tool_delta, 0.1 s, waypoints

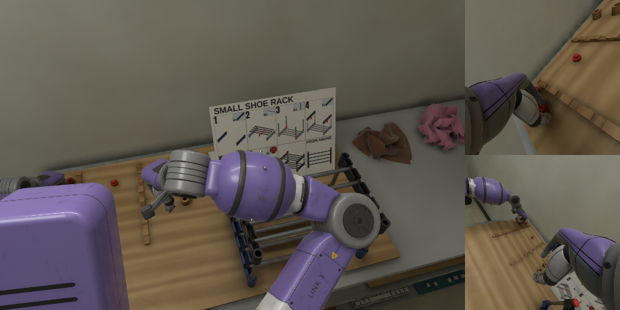R -135 647 397, 1 100 0, -64 0 77, 22, tips 14 22 124, 15 73 126, 6 43 74, -10 40 66. L -520 955 592, 0 100 0, -14 0 -99, 9, tips 15 -29 124, 15 -64 125, 6 -43 74, -10 -40 65. Base. Camera 982, 2 77 63, 100 -3 0

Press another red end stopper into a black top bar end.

R499504495497506503499t500500500i500500500m500500500r500500500 L501501491500500500491t500489497i502510497m500500496r500500496 B500500500
